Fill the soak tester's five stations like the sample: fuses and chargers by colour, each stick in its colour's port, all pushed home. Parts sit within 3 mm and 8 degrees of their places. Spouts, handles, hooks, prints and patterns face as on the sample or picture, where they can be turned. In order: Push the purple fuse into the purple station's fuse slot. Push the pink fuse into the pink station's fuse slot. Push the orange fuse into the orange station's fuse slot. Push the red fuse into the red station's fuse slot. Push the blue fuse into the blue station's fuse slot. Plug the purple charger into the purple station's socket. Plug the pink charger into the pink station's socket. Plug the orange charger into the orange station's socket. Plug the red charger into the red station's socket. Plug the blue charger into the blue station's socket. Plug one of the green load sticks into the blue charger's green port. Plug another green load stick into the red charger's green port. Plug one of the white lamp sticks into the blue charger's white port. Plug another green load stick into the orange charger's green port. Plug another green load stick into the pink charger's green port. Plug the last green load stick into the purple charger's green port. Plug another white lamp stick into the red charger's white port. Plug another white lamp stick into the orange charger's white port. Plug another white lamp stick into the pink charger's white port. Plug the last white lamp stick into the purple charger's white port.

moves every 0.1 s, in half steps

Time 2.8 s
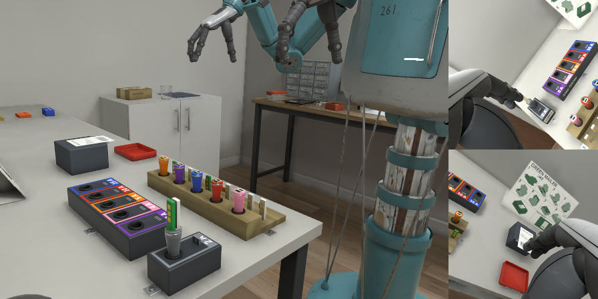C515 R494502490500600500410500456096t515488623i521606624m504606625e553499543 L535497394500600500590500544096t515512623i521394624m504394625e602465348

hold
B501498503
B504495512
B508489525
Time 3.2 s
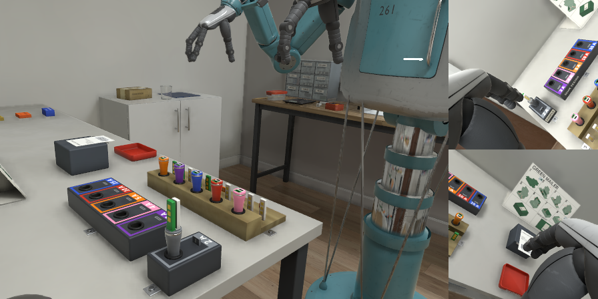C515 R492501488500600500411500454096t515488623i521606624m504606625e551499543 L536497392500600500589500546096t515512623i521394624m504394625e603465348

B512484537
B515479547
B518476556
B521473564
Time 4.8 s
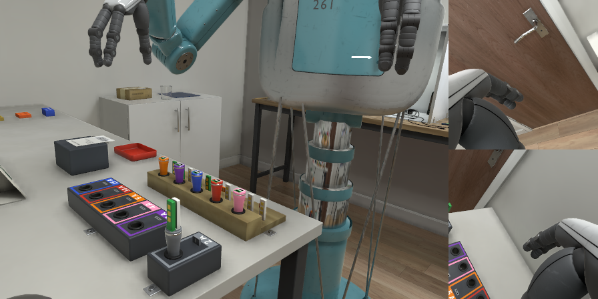C515 R457502405500600500461500408096t515488623i521606624m504606625e468499484 L551497359500600500540500592096t515512623i521394624m504394625e632465367

hold
hold
hold
hold
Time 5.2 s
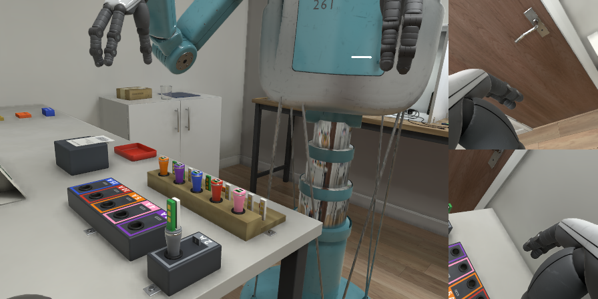C515 R458502406500600500460500408096t515488623i521606624m504606625e468499484 L552497359500600500540500592096t515512623i521394624m504394625e632465368

hold
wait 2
Ri499500500m500490500
Ri497500500m500466493
Ri495500500m501445471
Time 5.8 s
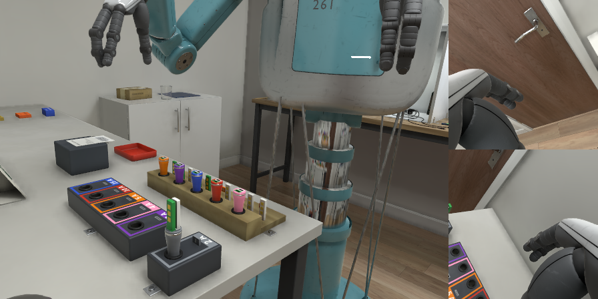C515 R458502406500600500460500408095t515488623i520606624m504592624e468499484 L552497359500600500540500592096t515512623i521394624m504394625e632465368

Ri495500500m502452457
Rm502474462
hold
Rm500497492
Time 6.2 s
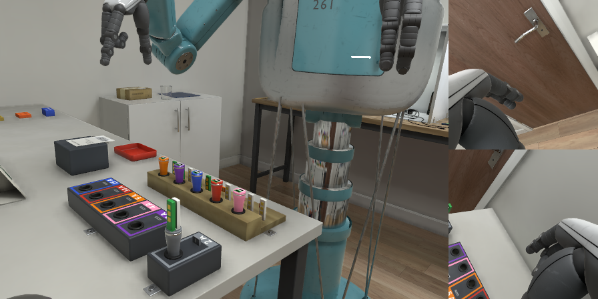C515 R458502406500600500460500408072t515488623i515605624m506544581e468499484 L552497359500600500540500592096t515512623i521394624m504394625e632465368

Rm500500495
hold
R500504500t500504501i500490501
R501518502t500510502i500485502m500500499
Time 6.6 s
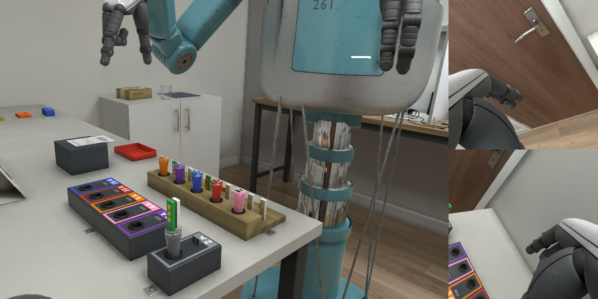C515 R458502406500600500460500408069t515489623i515602624m506544575e468499484 L552497359500600500540500592096t515512623i521394624m504394625e632465368

R504536502t500511501i500484501
R510554507t500513500i500487500
R521570515t500510500i500488500
R536580529499506498500t500511500i500488500
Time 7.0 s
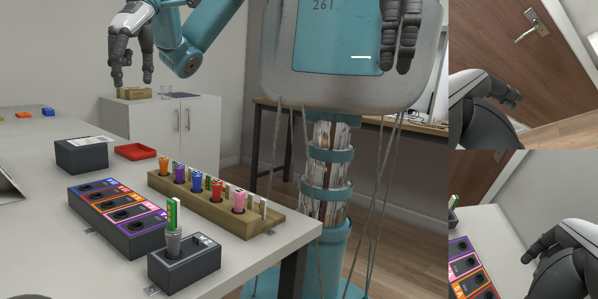C515 R460512407500600500460500408044t515504624i515583625m506544574e473502491 L551497359500600500540500592096t515512623i521394624m504394625e632465368

R549582541496510495500t500512500i500488500
R561576550495516494500t500510500i500488500
R569568554494518492500t500510500i500488500
R574560558494520492500t500509500i500489500
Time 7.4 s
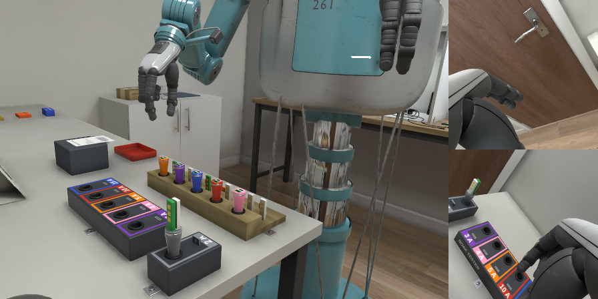C515 R472528417504600497451499413024t515516625i515568626m506544574e488508507 L552497359500600500540500592096t515512623i521394624m504394625e632465368

R575558559494520492500t500510500i500494500
R575558559494520492500t500511500i500496500
R569560554494520492500
R556560546494520492500t500506498i501491498m500500499e585474562
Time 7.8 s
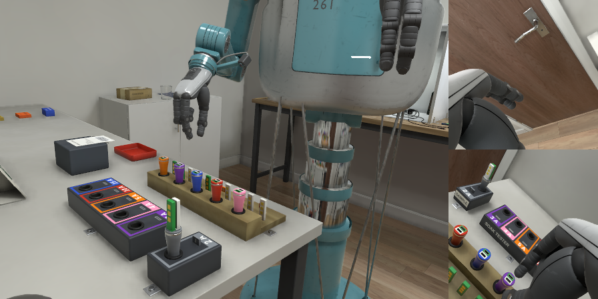C515 R487541429509599491439499421009t515528625i515561626m506544574e510506523 L552497359500600500540500592096t515512623i521394624m504394625e632465368

R542558534494518492500t500501500i500499500m500500501e551474547
R524552520495514494500t500501500i500499500m500500501e526482528
R509538509496510495500t501508498i501495498m500500499e507492513
R502518503t500503500i500502500m500500499
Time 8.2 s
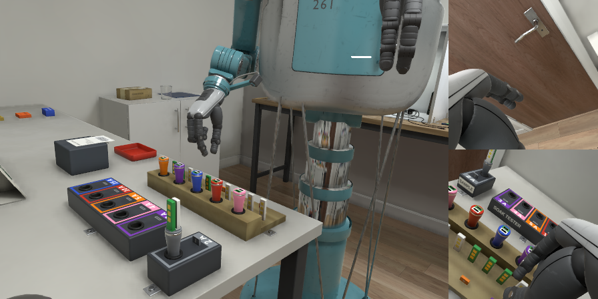C515 R493551434513598486431499428003t516532624i516557625m506544574e517502530 L552497359500600500540500592096t515512623i521394624m504394625e632465368

hold
R500500500m500500501
hold
hold
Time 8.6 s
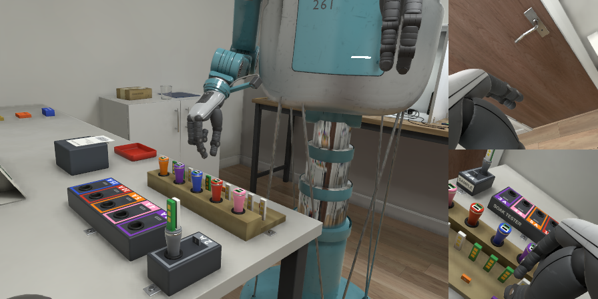C515 R493552434513598486430499428004t515533624i516560625m506544575e517502530 L552497359500600500540500592096t515512623i521394624m504394625e632465368

R500510500
R498522501
R498538501501500502500
R498552501
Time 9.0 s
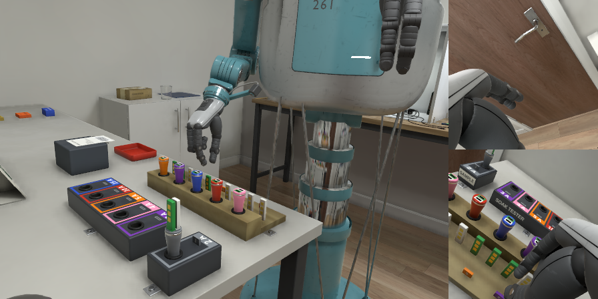C515 R493556434513598487430499428004t515533624i516560625m506544575e518502530 L552497359500600500540500592096t515512623i521394624m504394625e632465368

R500556500
R500550500e491504494
R500538500e480502497
R498528501501498502500e482502499
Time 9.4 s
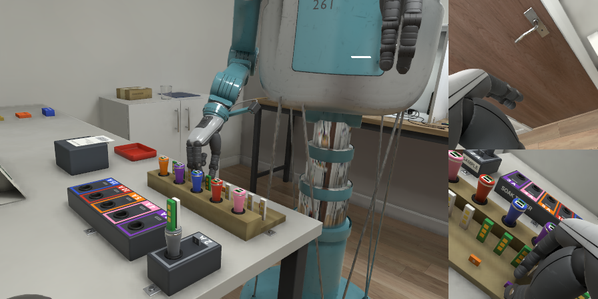C515 R493566433511598486431498428004t515533624i516560625m506543574e516503528 L552497359500600500540500592096t515512623i521394624m504394625e632465368

R501520504e489502498
Re494502499
hold
hold
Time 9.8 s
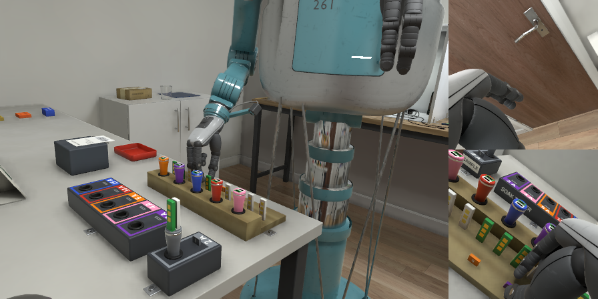C515 R493566433509598485431496428004t515533624i516560625m506543574e516503529 L552497359500600500540500592096t515512623i521394624m504394625e632465368

R505506504506502505500
R510496503512502516500e523504491
R509494499511502522500e516504491
R505496496508502524500e507504490
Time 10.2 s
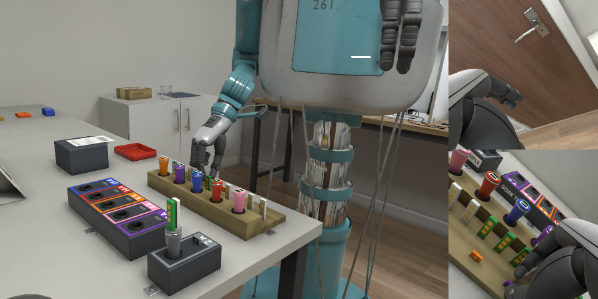C515 R494566434497600491431491428004t515533624i516560625m506544575e519504527 L552497359500600500540500592096t515512623i521394624m504394625e632465368

R503506500505502516500e498504494
R500508500
R498508501
R500506500
